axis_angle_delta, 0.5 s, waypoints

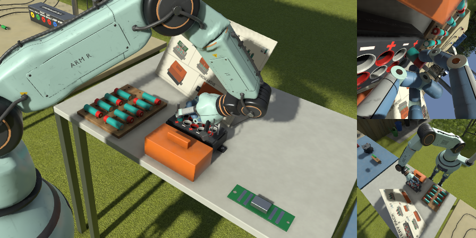R 469 -88 70, 0 81 -58, -2 58 81, 23, tips 0 28 101, 15 4 144, -14 3 144. Base. Camera -210 -535 662, 66 45 -60, 60 -80 6

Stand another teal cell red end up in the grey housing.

position: 0.0 0.0 0.0; gripper: 3.7; thumb: 0.0 0.0 0.1; index: 0.7 0.7 0.2; middle: -0.8 0.7 0.2
base: 0.0 0.0 0.0
